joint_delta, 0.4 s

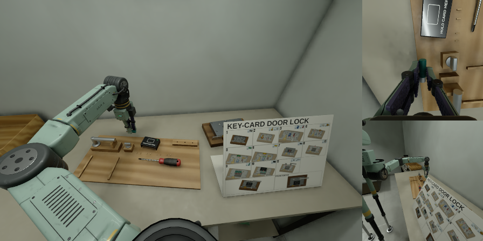R joints -61 95 88 83 -94 -94 83, 775 197 843, -1 1 -100, -96 26 1, 13. Torso joints 618. Base. Camera 239 -9 1355, 74 -8 -66, -10 -99 0

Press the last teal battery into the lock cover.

R583514494560479471499494 T499 B500500500
